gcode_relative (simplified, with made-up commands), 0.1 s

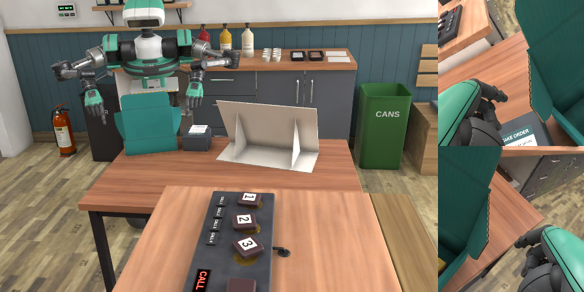R 606 -201 174, 1 18 -98, 99 16 4, 72, tips 15 -12 123, 15 106 124, 6 43 74, -10 40 66, -21 39 60. L 605 187 173, 0 -18 -98, -99 16 -3, 72, tips 15 12 123, 15 -106 124, 6 -44 74, -10 -40 66, -22 -39 59. Base. Camera 2357 170 814, -90 8 -43, 11 99 -5

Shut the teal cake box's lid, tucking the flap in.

T1 G91 G1 X6.8 Y1.4 Z0.8 A0.5 B0.0 C-0.6 S66.6
T1 M100 (thumb) 0.0 5.1 0.9
T1 M100 (index) 0.0 -6.1 0.7
T2 G91 G1 X6.6 Y-1.2 Z1.3 A-0.7 B-0.2 C1.0 S67.4
T2 M100 (thumb) 0.0 -5.0 0.8
T2 M100 (index) 0.1 3.7 0.7
